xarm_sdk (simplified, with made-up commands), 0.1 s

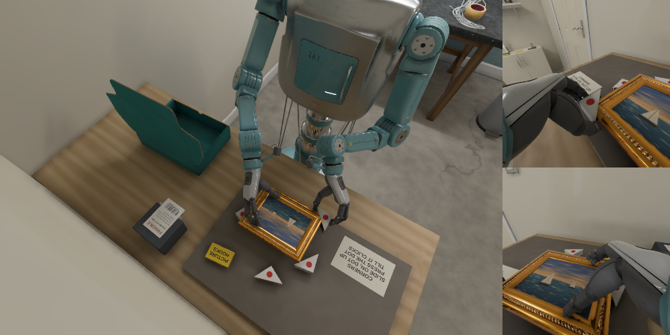R 588 74 93, 6 67 -74, 100 0 8, 96, tips 15 -12 123, 21 106 124, 4 106 126. L 495 232 72, 53 -9 -84, -24 -97 -5, 50, tips 15 -14 124, 21 -81 126, 4 -78 125. Base. Camera 908 236 922, -43 -30 -85, -56 83 -1
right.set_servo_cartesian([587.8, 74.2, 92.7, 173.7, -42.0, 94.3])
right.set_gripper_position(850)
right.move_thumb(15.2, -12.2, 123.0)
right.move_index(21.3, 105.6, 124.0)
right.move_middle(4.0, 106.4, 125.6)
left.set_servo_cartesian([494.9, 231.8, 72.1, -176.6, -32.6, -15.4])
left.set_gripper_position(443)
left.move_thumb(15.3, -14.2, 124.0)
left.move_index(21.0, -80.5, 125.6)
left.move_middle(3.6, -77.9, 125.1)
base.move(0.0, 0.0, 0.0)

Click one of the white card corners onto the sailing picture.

right.set_servo_cartesian([587.6, 73.4, 87.6, 174.5, -41.7, 93.8])
right.move_thumb(12.4, -11.3, 123.0)
right.move_index(21.2, 105.6, 123.9)
right.move_middle(1.9, 107.1, 125.1)
left.set_servo_cartesian([499.3, 226.7, 72.1, -176.6, -32.6, -15.5])
left.set_gripper_position(315)
left.move_thumb(15.2, -18.2, 124.5)
left.move_index(20.9, -76.6, 125.5)
left.move_middle(3.6, -77.7, 125.1)
